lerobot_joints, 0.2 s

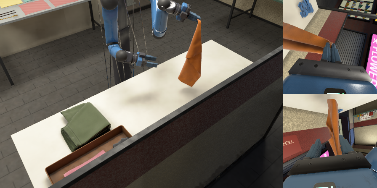R joints 26 -15 130 70 -85 -62, 437 -158 303, 62 74 -26, -77 64 1, 60. L joints -41 43 114 -74 -107 -66, 565 64 574, 70 60 -37, 28 24 93, 6. Torso joints 757. Base. Camera 1312 -1109 1246, -52 50 -69, 69 72 0
{"right_j1.pos": 26.2, "right_j2.pos": -15.0, "right_j3.pos": 130.1, "right_j4.pos": 70.4, "right_j5.pos": -84.7, "right_j6.pos": -61.9, "right_grip.pos": 64, "left_j1.pos": -41.1, "left_j2.pos": 43.1, "left_j3.pos": 113.5, "left_j4.pos": -73.5, "left_j5.pos": -106.8, "left_j6.pos": -65.8, "left_grip.pos": 7, "t1.pos": 757.0, "forward.pos": 0.0, "left.pos": 0.0, "turn_left.pos": 0.0}

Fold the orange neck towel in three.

{"right_j1.pos": 26.2, "right_j2.pos": -15.0, "right_j3.pos": 130.1, "right_j4.pos": 70.4, "right_j5.pos": -84.8, "right_j6.pos": -61.9, "right_grip.pos": 64, "left_j1.pos": -41.1, "left_j2.pos": 43.0, "left_j3.pos": 113.6, "left_j4.pos": -73.6, "left_j5.pos": -106.8, "left_j6.pos": -65.8, "left_grip.pos": 8, "t1.pos": 757.0, "forward.pos": 0.0, "left.pos": -0.1, "turn_left.pos": 0.0}
